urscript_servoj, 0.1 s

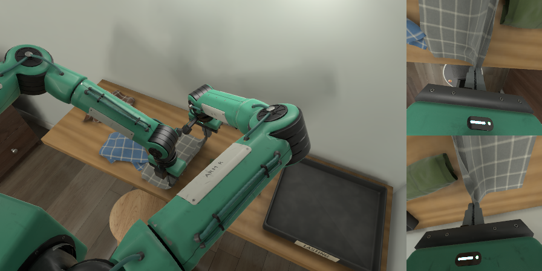R joints 93 29 -124 81 -92 55 67, 684 -216 102, 14 -5 -99, 22 98 -2, 3. L joints 87 -6 -114 86 88 -64 81, 463 -159 103, -1 -3 -100, -23 -97 3, 2. Torso joints 798. Base. Camera 85 -393 927, 57 18 -80, 31 -95 0
servoj([1.6159, 0.5074, -2.1616, 1.4168, -1.6027, 0.9660, 1.1706]) # right
rq_move(248) # right
servoj([1.5106, -0.1112, -1.9974, 1.5079, 1.5390, -1.1134, 1.4094]) # left
rq_move(250) # left
set_torso([0.798])
set_base([0.000, 0.000, 0.0000])

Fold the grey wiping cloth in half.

servoj([1.6248, 0.4596, -2.1661, 1.4072, -1.6280, 0.9840, 1.2375]) # right
rq_move(243) # right
servoj([1.5274, -0.0234, -2.0027, 1.5919, 1.5365, -1.0409, 1.3798]) # left
rq_move(251) # left
set_torso([0.794])
set_base([0.000, 0.000, 0.0005])
